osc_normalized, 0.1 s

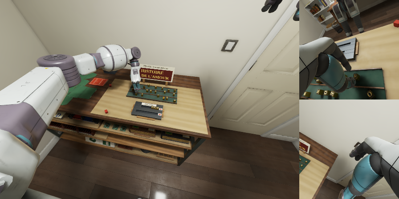R 630 -289 583, 0 0 -100, 100 0 0, 119, tips 21 -14 152, 30 130 154, 6 130 155. L 733 244 81, -1 0 -100, 90 44 -1, 10, tips 21 -37 153, 23 -80 155, 9 -55 93. Base. Head 12 47. Camera 152 16 627, 66 14 -74, 20 -98 0

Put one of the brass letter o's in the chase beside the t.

[0.000, 0.000, 0.000, 0.000, 0.000, 0.000, -1.00, 0.000, 0.000, 0.000, 0.000, 0.000, 0.000, 0.000, 0.000, 0.000, 0.070, 0.092, -0.008, 0.004, 0.000, 0.042, 0.82, 0.000, 0.000, 0.000, 0.000, 0.000, 0.000, 0.000, 0.000, 0.000, 0.000, 0.000, 0.000, 0.000, 0.000]
